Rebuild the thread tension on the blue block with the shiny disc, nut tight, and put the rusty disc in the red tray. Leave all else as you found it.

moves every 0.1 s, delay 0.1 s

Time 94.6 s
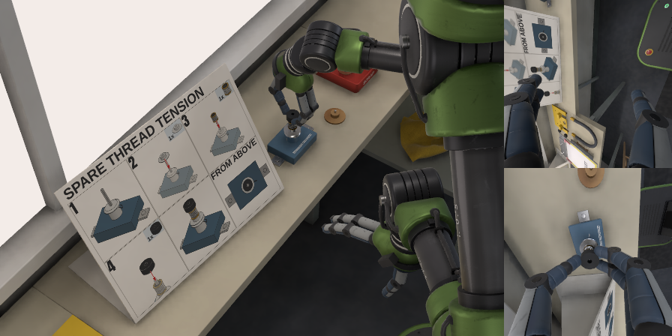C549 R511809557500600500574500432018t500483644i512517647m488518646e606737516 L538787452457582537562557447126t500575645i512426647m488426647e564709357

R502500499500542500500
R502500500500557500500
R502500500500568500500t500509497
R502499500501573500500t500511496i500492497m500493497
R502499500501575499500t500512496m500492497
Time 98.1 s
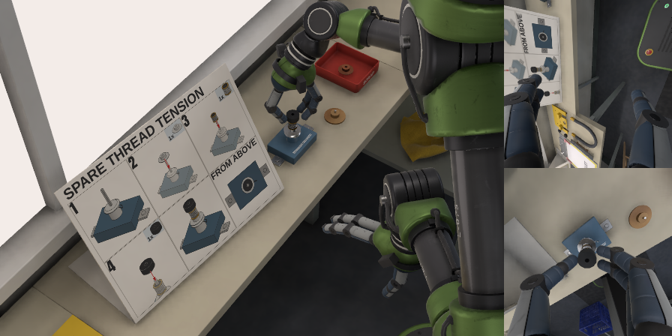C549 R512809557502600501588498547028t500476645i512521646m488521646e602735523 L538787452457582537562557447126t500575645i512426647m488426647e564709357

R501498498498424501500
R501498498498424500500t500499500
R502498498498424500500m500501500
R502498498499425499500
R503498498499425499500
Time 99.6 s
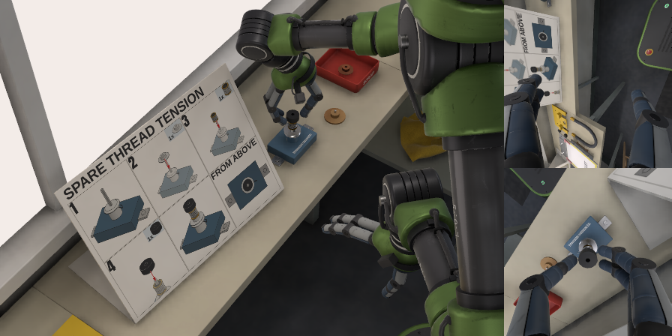C549 R512809557500600499405499468031t500475645i512523647m488523646e574722526 L537787452457582537562557447126t500575645i512426647m488426647e564709357

R502499501501424500500
R502500501501424500500
R501500501501424500500
R501500500501424501500
R501499500501424502500
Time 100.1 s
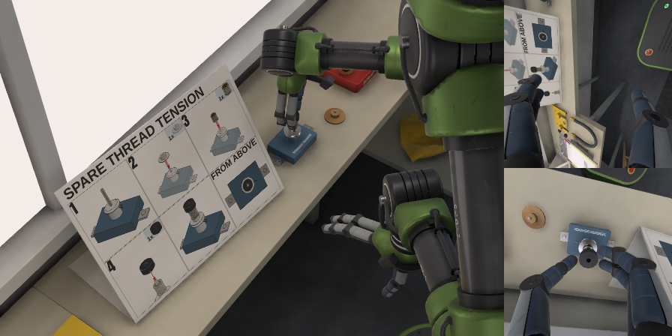C549 R512809557501600498476499403031t500475645i512523647m488523646e590732519 L538787452457582537562557447126t500575645i512426647m488426647e564709357

R501499500501426502500t500504500i500496500m500497500
R500499501501435503500t500505500i500495500m500496500
R499499501501448503500
R499499501501467503500t500499500i500495500m500496500
R500500500501482502500t500499500i500495500m500496500
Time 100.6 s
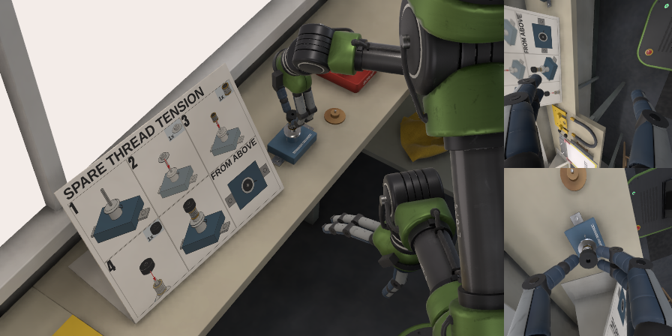C549 R512809557502600499562498422024t500479646i512519647m488520646e604737517 L538787452457582537562557447126t500575645i512426647m488426647e564709357

Ri500499500
Rt500503499i500498499m500499500
Rt500508498i500494498m500496499
Rt500512496i500490496m500493497
Rt500512496i500489496m500491497
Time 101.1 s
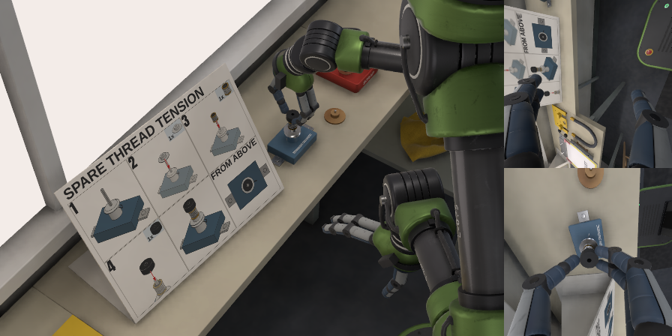C549 R512809557500600500574500433021t500480645i512518647m488518646e606737516 L538787452457582537562557447126t500575645i512426647m488426647e564709357

R501500499500502500500i500488496m500490497
R502500499500511500500
R502500499500524500500
R502500499500542500500
R502500500500557500500i500490497m500492497
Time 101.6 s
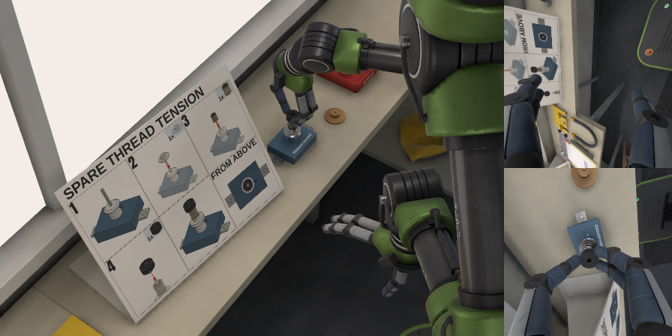C549 R512809557500600500564500423017t500482644i512516646m488517646e606737516 L538787452457582537562557447126t500575645i512426647m488426647e564709357

R502500500500568500500
R502500500501573500500
R502500500501575499500
R502499500501576499500
R502499500501576499500
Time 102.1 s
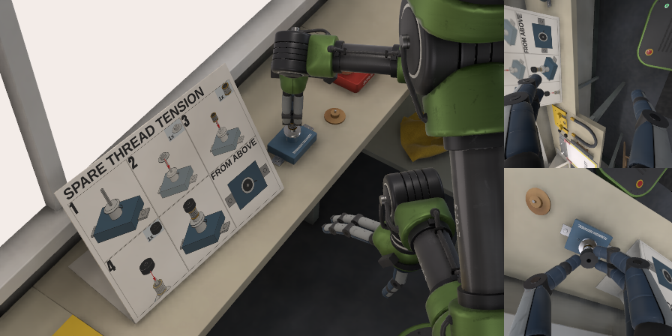C549 R512809557499600499482499402017t500482645i512516646m488516646e594733518 L538787452457582537562557447126t500575645i512426647m488426647e564709357

R502499499501576499500
R502499499501576498500
R503499499500576498500
R503499499500576498500
R503499499500576499500
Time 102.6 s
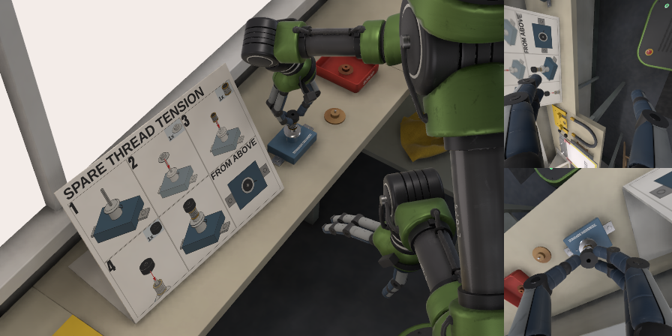C549 R512809557499600500407499462017t500481645i512516646m488516646e577724524 L538787452457582537562557447126t500575645i512426647m488426647e564709357

R503498499500576499500
R503498499499576500500
R503499499499577500500
R502499499499577500500
R502499499499577500500
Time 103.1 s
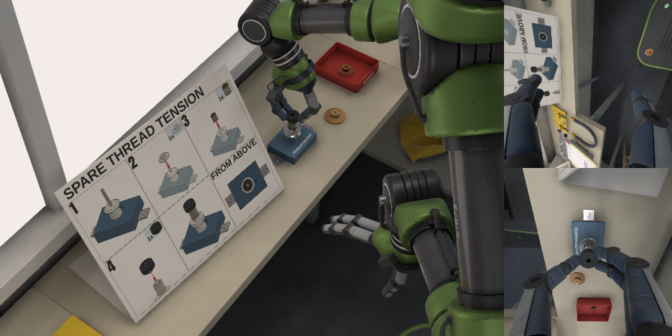C549 R512809557500600501418499557017t500481645i512516646m488516646e572719532 L537787452457582537562557447126t500575645i512426647m488426647e564709357

R502499499499576501500
R501499499499576501500
R501499499499576501500
R501499499499577501500
R501500500499577502500
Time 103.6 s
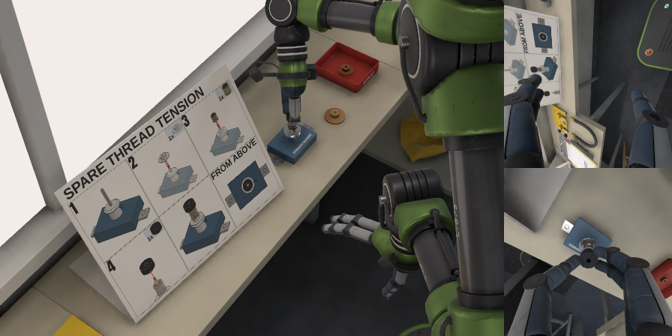C549 R512809557501600502503498600017t500481645i512516646m488516646e584726533 L538787452457582537562557447126t500575645i512426647m488426647e564709357

R501500500499577502500
R501500500499577502500
R501500500500577502500
R501500500500575502500t500509497i500493498m500495499
R501499500500565502500t500503499i500498499m500498499
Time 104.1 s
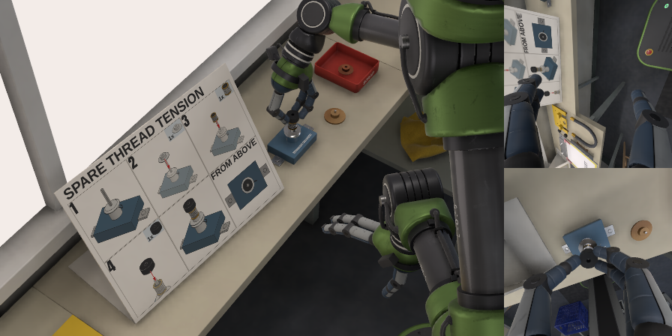C549 R512809557502600500586498551017t500481645i512516646m488516646e600734524 L538787452457582537562557447126t500575645i512426647m488426647e564709357

R501499500501550503500t500499500i500501500m500501500
R501499499501523502500t500498500i500502500m500502500
R501500499501495502500t500497500i500503500m500503500
R501500499500466501500t500497500i500504500m500504500
R501500499500446500500m500503500
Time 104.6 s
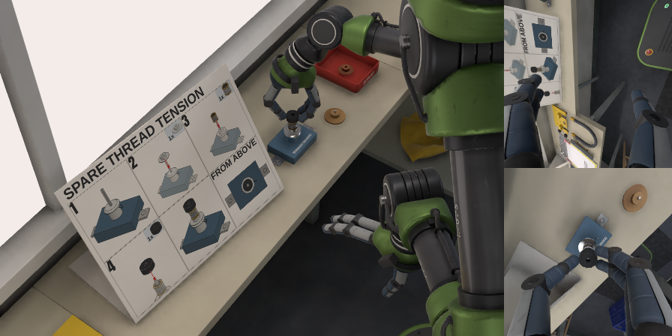C549 R512809557501600500599499511024t500478645i512519647m488519646e607737519 L538787452457582537562557447126t500575645i512426647m488426647e564709357

R500500499500433501500
R500500499499427501500i500503500m500502500
R500499498498425501500
R501498499498424500500m500502500
R502498498498424500500
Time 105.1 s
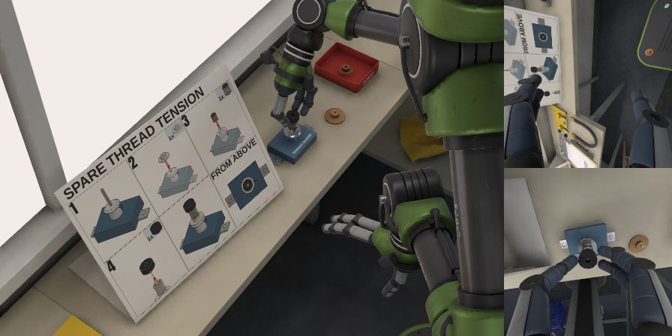C549 R512809557501600502556498583029t500476645i512523647m488522646e597733526 L538787452457582537562557447126t500575645i512426647m488426647e564709357

R502498498498424500500t500499501
R502498498498424499500
R503498498499425499500
R504498498499425499500
R504498498499425499500
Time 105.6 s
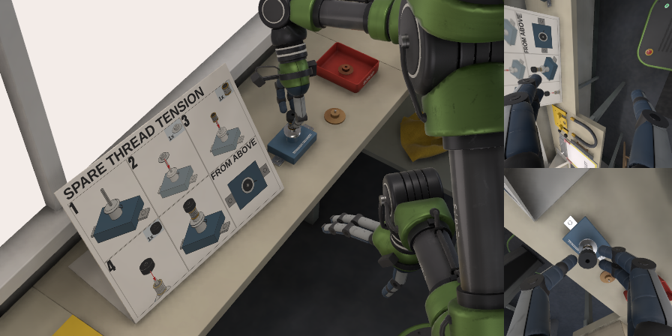C549 R512809557499600501460499592031t500475646i512523647m488523646e580724534 L538787452457582537562557447126t500575645i512426647m488426647e564709357

R504498499500424498500
R504498499500424499500
R504498499500424499500
R504498500500424499500
R503499500501424499500
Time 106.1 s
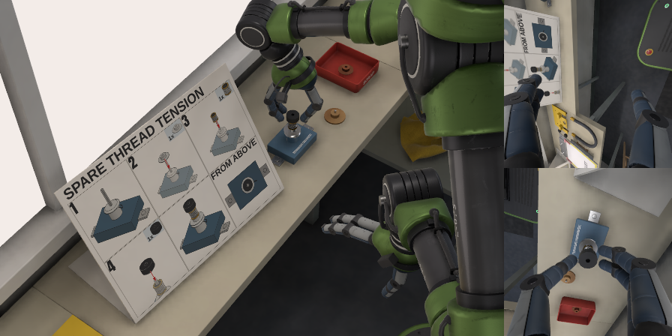C549 R512809557499600499401499517031t500475646i512523647m488523646e571718531 L537787452457582537562557447126t500575645i512426647m488426647e564709357

R503499500501424499500
R502500500501424500500
R502499501501424500500
R502499501501424500500
R502499501502424500500
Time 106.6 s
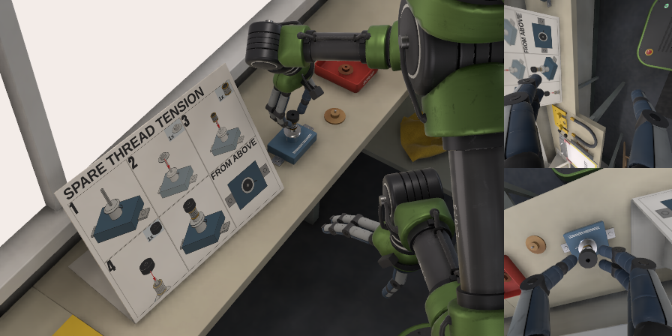C549 R512809557500600498432499426031t500475646i512523647m488523646e579726523 L538787452457582537562557447126t500575645i512426647m488426647e564709357

R502500500502424501500
R502500500501424501500
R501500500501424501500
R501499500501426502500t500505500i500495500m500497501
R500499501501435502500t500506500m500496501
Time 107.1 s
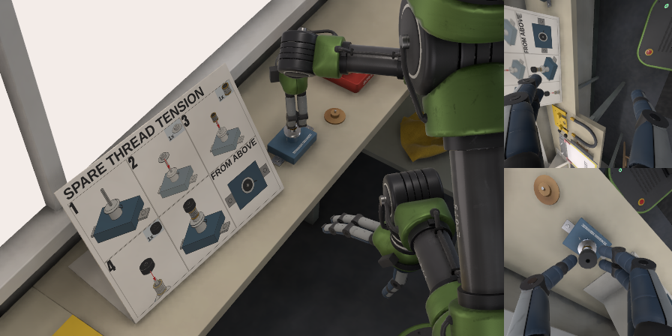C549 R512809557502600499525498403031t500475646i512523647m488523646e597734517 L538787452457582537562557447126t500575645i512426647m488426647e564709357

R500499501501448503500t500506500i500495500m500496500
R499499501501466503500t500501500i500494500m500494500
Ri500495500m500494500
Ri500498500
Rt500505499i500497499m500498499
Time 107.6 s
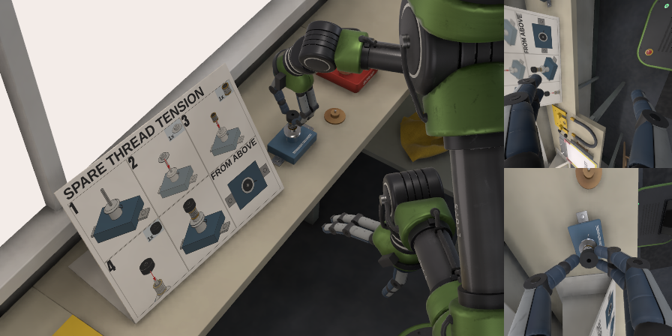C549 R512809557501600500573500432022t500479646i512518647m488518647e606737516 L538787452457582537562557447126t500575645i512426647m488426647e564709357

Rt500511496i500493497m500495497
Rt500515495i500489496m500491496
R501500500499502500500t500514495i500488496m500489496
R501500499499511500500i500488496
R502500499500524500500t500510496i500490496m500491497
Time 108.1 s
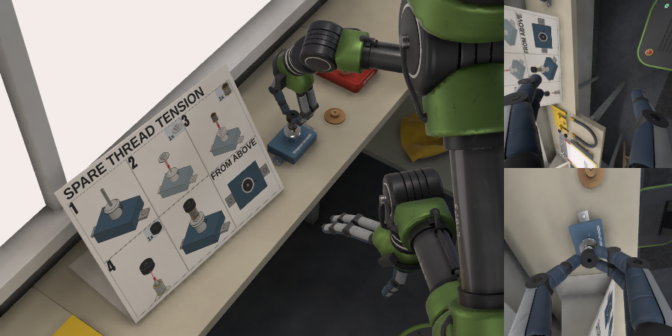C549 R512809557500600500573500432018t500482645i512517647m488517647e606737516 L538787452457582537562557447126t500575645i512426647m488426647e564709357

R502500499500542500500t500508497i500492497m500492497
R502500500500557500500t500509497i500491497
R502500500501568500500t500511496m500492497
R502500500501573500500t500513495i500490496m500491497
R502500500502575499500
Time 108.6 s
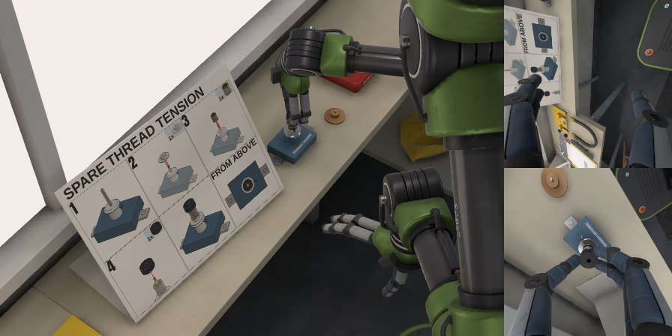C549 R512809557500600499521499402018t500481645i512516647m488516646e600735517 L538787452457582537562557447126t500575645i512426647m488426647e564709357

R502499500501576499500
R502499500501576499500
R502499500501577499500
R502499499501576499500
R502499499500576498500
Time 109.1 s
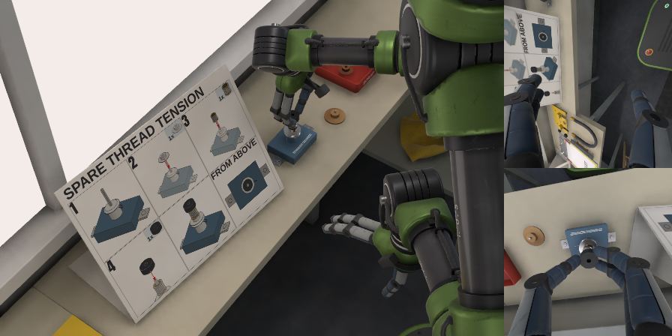C549 R512809557499600500429499429017t500482645i512516646m488516646e583728521 L538787452457582537562557447126t500575645i512426647m488426647e564709357

R502499499500576498500
R503498499499576499500
R503498499500577499500
R503498499499577499500
R503498499499577499500
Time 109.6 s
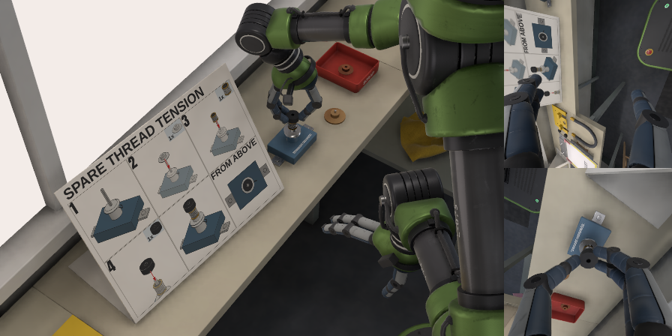C549 R512809557499600501402499520017t500481645i512516646m488516646e571719530 L538787452457582537562557447126t500575645i512426647m488426647e564709357

R502499499499576500500
R502499499499576500500
R502499499499576501500
R501499499499577501500
R501499499499577501500
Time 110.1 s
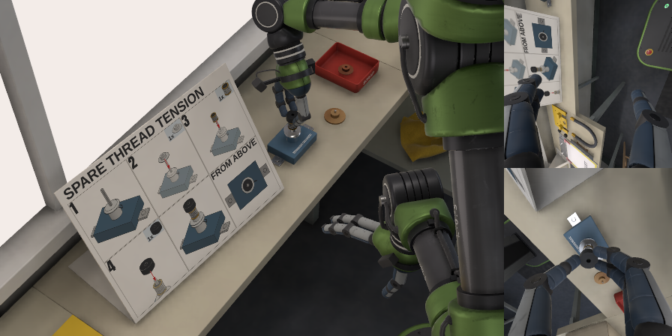C549 R512809557500600501464499593017t500481645i512516646m488516646e577722534 L538787452457582537562557447126t500575645i512426647m488426647e564709357

R501499500499577501500
R501499500499577501500
R501499500499577501500
R501499500500577502500
R501500500500576502500
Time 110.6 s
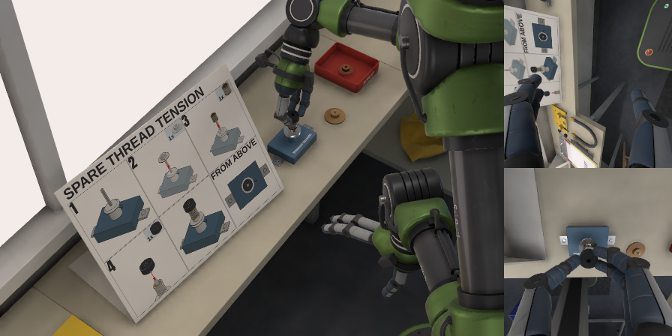C549 R512809557502600501559498581018t500481645i512516646m488516646e594732528 L538787452457582537562557447126t500575645i512426647m488426647e564709357

R501500500500574502500t500510497i500493498m500494498
R501499500500565502500t500503499i500498499m500498499
R501499500501551502500t500499500i500501500m500501500
R501499499501523502500t500498500i500502500m500502500
R501500499501495502500t500497500i500503500m500503500
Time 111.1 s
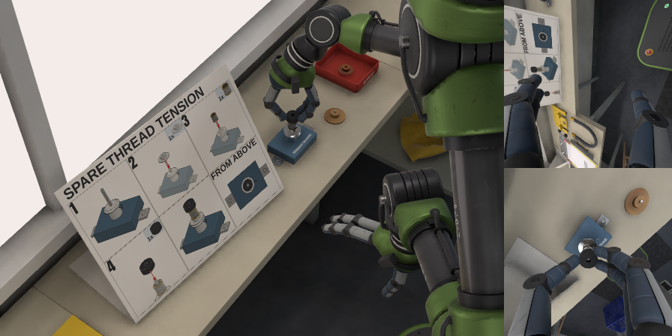C549 R512809557502600500600498508021t500479645i512517646m488517646e605737520 L538787452457582537562557447126t500575645i512426647m488426647e564709357

R501500499500466501500t500497500i500504500m500504500
R501500499500446501500t500497500
R500500499499433501500t500499500i500503500m500504500
R500500499499427501500t500499500i500502500
R500499499499425501500i500502500
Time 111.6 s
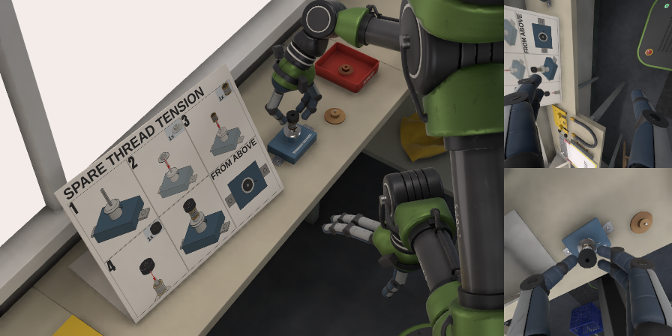C549 R512809557501600501583498555029t500476645i512522646m488522646e602735523 L538787452457582537562557447126t500575645i512426647m488426647e564709357

R501498498498424501500
R502498498498424500500
R502498498498424499500
R503498498499425499500
R503498498499425499500
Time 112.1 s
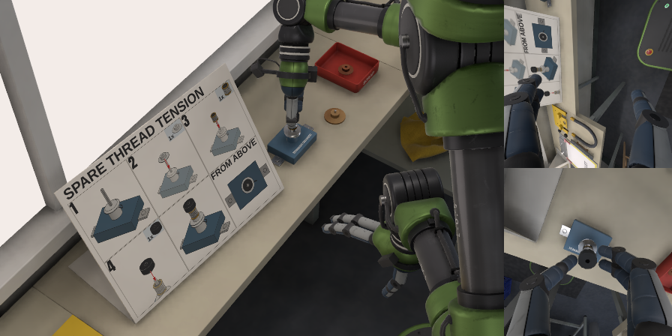C549 R512809557499600501499499600030t500476645i512523646m488523646e587728532 L538787452457582537562557447126t500575645i512426647m488426647e564709357

R504498498499425499500
R504498498499424498500
R504498498500424498500
R504498499500424498500
R504498499500424499500
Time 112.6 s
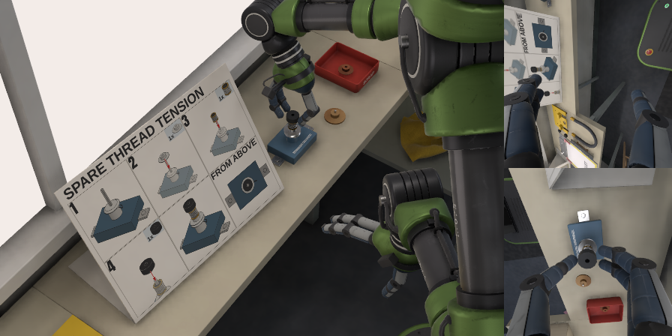C549 R512809557499600500416499554030t500476645i512523646m488523646e572719534 L537787452457582537562557447126t500575645i512426647m488426647e564709357

R504498500500424499500
R504499500501424499500
R503499500501424499500
R503499500501424500500
R502499500501424500500
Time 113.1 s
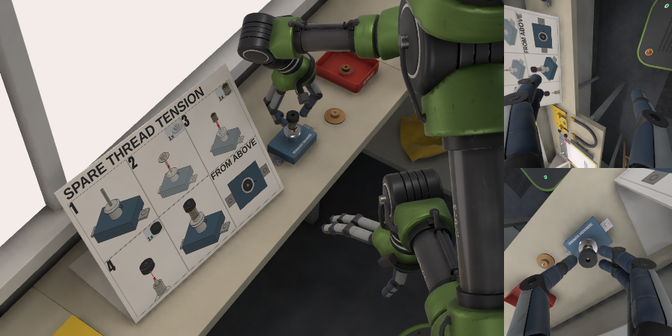C549 R512809557500600499409499458030t500476645i512523646m488523646e574722526 L538787452457582537562557447126t500575645i512426647m488426647e564709357

R502499500501424500500
R502499501501424500500
R502500501501424500500
R502500501501424501500
R501500500501424501500
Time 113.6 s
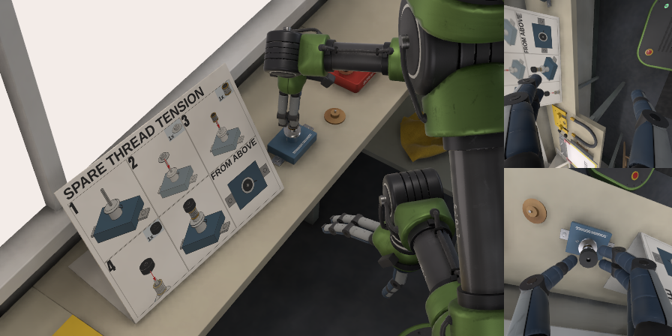C549 R512809557501600498486498401030t500476645i512523646m488523646e590732519 L538787452457582537562557447126t500575645i512426647m488426647e564709357

R501499500501426502500t500504500i500496500m500496500
R500499500501435502500t500505500i500495500m500495500
R500499501501448503500t500505500
R500499501501467503500t500501500i500495500m500495500
Rt500499500i500495500m500495500
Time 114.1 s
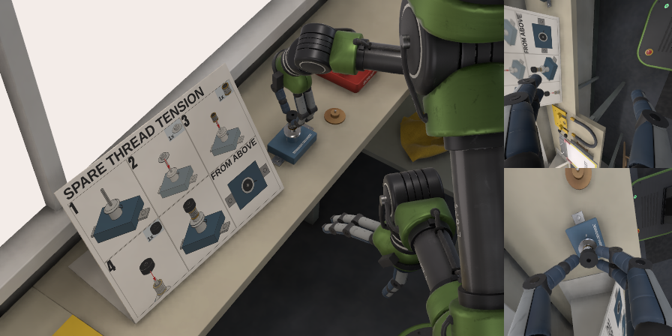C549 R512809557502600500567499425023t500479646i512519646m488519647e604737517 L538787452457582537562557447126t500575645i512426647m488426647e564709357

Ri500498500m500499500
R501500500500497501500t500506499i500497499m500497499
Rt500511496i500493497m500494497
Rt500514495i500490496m500490496
hold
